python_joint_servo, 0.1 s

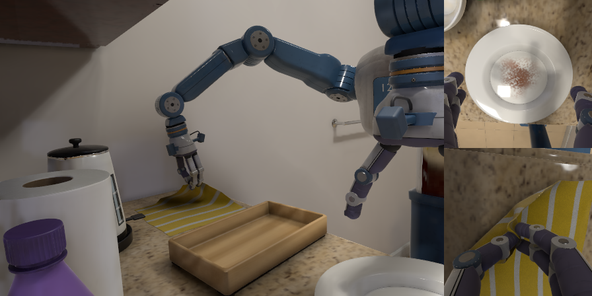R joints 121 22 65 -12 -67 -109, 586 -394 82, -21 6 -98, -12 99 9, 0, tips 0 -8 146, 12 4 147, -12 4 147. L joints 129 0 67 0 -61 90, 659 225 162, 0 0 -100, 0 -100 0, 126, tips 0 75 145, 12 -74 147, -12 -74 147. Torso joints 790. Camera 1006 357 302, -57 -81 -14, -81 58 -6
right.servo_j([2.113, 0.387, 1.127, -0.213, -1.170, -1.908])
right.gripper.move(0.000)
right.move_thumb(0.000, -0.008, 0.146)
right.move_index(0.012, 0.004, 0.147)
right.move_middle(-0.012, 0.004, 0.147)
left.servo_j([2.250, 0.000, 1.164, 0.000, -1.070, 1.570])
left.gripper.move(0.126)
left.move_thumb(0.000, 0.075, 0.145)
left.move_index(0.012, -0.074, 0.147)
left.move_middle(-0.012, -0.074, 0.147)
torso.move(0.790)

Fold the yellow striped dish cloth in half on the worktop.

right.servo_j([2.091, 0.336, 1.077, -0.198, -1.213, -2.054])
right.move_thumb(0.000, 0.005, 0.140)
right.move_index(0.012, -0.006, 0.142)
right.move_middle(-0.012, -0.006, 0.142)
left.servo_j([2.249, -0.001, 1.162, 0.000, -1.071, 1.570])
